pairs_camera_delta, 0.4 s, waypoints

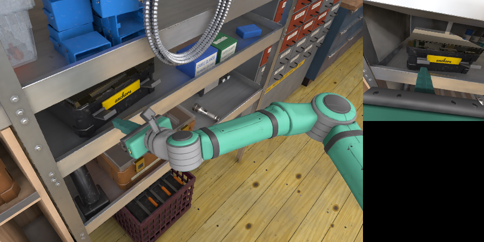R -183 7 796, -69 -22 69, 68 -49 54, 0. Camera 660, 6 -70 -71

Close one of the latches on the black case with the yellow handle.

position x=-24 y=-23 z=-1 rotation rx=+2.2 ry=-1.8 rz=+1.8
